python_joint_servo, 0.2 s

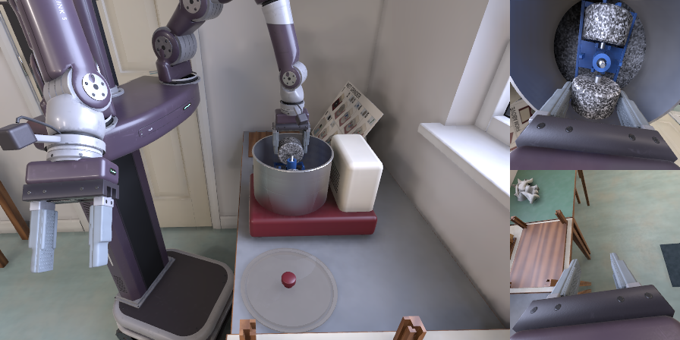R joints 36 -19 59 115 -128 25 -29, 311 -463 349, 31 -63 -71, -90 -44 0, 56. L joints -3 44 8 110 0 17 113, 436 171 203, 1 0 -100, -94 -35 -1, 79. Torso joints 774. Base. Camera 613 -611 628, -30 79 -53, 94 34 -2
right.servo_j([0.631, -0.333, 1.031, 2.001, -2.233, 0.433, -0.502])
right.gripper.move(0.056)
left.servo_j([-0.049, 0.769, 0.137, 1.921, -0.007, 0.305, 1.980])
left.gripper.move(0.079)
torso.move(0.774)
base.move(0.000, 0.000, 0.000)

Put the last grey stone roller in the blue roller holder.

right.servo_j([0.632, -0.333, 1.032, 2.001, -2.234, 0.432, -0.501])
left.servo_j([-0.049, 0.797, 0.149, 1.906, -0.007, 0.281, 1.979])
left.gripper.move(0.069)
